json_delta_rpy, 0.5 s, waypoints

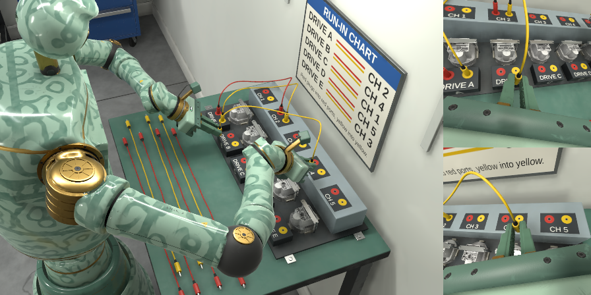R 637 -151 139, 77 19 -60, 24 -97 0, 11. L 475 104 92, 76 -25 -60, -32 -95 0, 11. Base. Camera 124 -855 1052, 25 66 -71, 94 -35 0

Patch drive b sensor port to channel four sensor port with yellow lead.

{"right": {"position": {"x": 43.2, "y": 8.4, "z": -17.5}, "grip": 0.00}, "left": {"position": {"x": 40.7, "y": -13.5, "z": -13.0}, "rotation": {"roll": 0.1, "pitch": -0.1, "yaw": 0.0}, "grip": 0.00}}
